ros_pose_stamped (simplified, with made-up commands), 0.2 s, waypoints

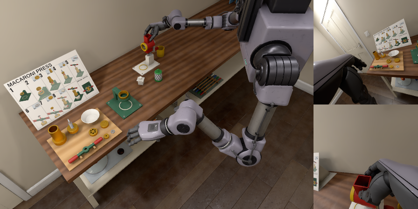R 550 -499 1037, 47 53 -70, 75 -66 0, 29, tips 15 26 124, 23 70 126, 5 70 125, -12 42 56, -28 39 51. L 471 297 1083, 28 -8 -96, -96 -2 -28, 96, tips 15 12 123, 26 -105 124, 5 -106 125, -16 -106 122, -40 -102 103. Base. Camera 350 791 1854, 8 -65 -75, -100 -9 -3
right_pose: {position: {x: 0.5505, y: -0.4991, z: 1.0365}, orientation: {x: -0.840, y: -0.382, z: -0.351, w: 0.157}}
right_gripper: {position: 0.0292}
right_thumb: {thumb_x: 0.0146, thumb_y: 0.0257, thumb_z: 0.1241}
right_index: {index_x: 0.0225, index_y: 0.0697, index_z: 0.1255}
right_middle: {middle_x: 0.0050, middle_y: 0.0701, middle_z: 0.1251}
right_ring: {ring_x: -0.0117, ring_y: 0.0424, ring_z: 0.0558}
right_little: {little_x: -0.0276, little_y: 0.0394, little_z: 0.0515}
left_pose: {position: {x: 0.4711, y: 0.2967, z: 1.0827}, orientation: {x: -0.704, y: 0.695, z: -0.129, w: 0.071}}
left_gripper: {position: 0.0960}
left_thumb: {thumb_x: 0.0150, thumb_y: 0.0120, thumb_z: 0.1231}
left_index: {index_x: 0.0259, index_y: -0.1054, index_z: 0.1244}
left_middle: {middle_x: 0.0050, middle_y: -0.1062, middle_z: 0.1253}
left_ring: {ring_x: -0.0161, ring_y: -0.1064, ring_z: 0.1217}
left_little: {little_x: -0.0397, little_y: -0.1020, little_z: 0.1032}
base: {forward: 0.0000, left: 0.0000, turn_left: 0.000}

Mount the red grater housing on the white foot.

right_pose: {position: {x: 0.5502, y: -0.5001, z: 1.0305}, orientation: {x: -0.841, y: -0.383, z: -0.350, w: 0.155}}
right_gripper: {position: 0.0145}
right_thumb: {thumb_x: 0.0227, thumb_y: 0.0707, thumb_z: 0.1021}
right_index: {index_x: 0.0205, index_y: 0.0428, index_z: 0.1156}
right_middle: {middle_x: 0.0050, middle_y: 0.0461, middle_z: 0.1141}
right_ring: {ring_x: -0.0117, ring_y: 0.0434, ring_z: 0.0558}
right_little: {little_x: -0.0276, little_y: 0.0404, little_z: 0.0505}
left_pose: {position: {x: 0.4710, y: 0.2967, z: 1.0828}, orientation: {x: -0.704, y: 0.695, z: -0.129, w: 0.071}}
base: {forward: -0.0001, left: -0.0002, turn_left: 0.000}
